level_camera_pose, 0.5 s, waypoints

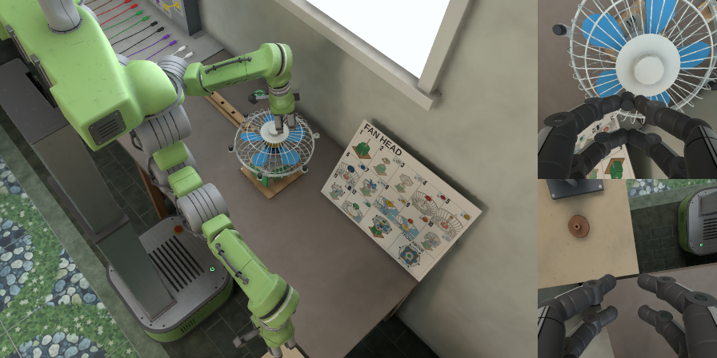R 10 1081 263, 0 100 0, -55 1 84, 20, tips 19 -18 146, 18 18 147, -18 19 147, -18 -18 147. L 54 1063 863, 16 99 -1, 0 1 100, 9, tips 19 12 146, 18 -13 146, -18 -5 143, -18 6 143. Base. Camera 1350, 0 84 54, 100 0 0
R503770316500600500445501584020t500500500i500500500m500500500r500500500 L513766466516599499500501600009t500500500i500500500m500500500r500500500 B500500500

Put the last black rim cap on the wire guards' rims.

R503770316500600500445500584020t500501500m500499499r500500499 L541778480518598503481500598000t500487495i500519491m500511495r500489495
